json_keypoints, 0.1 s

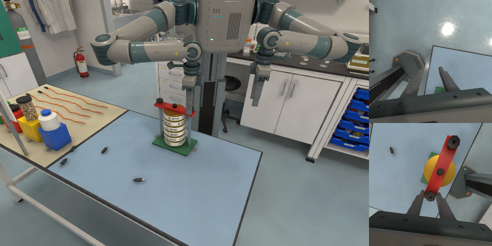R 449 -231 229, 0 0 -100, -92 38 0, 40. L 472 52 269, 0 0 -100, 95 -30 -1, 56. Base. Camera 1236 -388 712, -81 14 -57, 15 99 2
{"right": {"points": [449.6, -230.6, 348.5, 477.0, -242.1, 228.5, 421.7, -219.1, 228.6]}, "left": {"points": [472.6, 51.1, 388.6, 508.1, 40.2, 268.4, 436.2, 63.1, 268.8]}, "base": [0.0, 0.0, 0.000]}

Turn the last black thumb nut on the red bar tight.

{"right": {"points": [450.0, -231.1, 348.4, 478.7, -223.9, 228.3, 420.6, -238.3, 228.5]}, "left": {"points": [472.5, 51.3, 388.6, 508.1, 40.4, 268.5, 436.1, 63.3, 268.8]}}
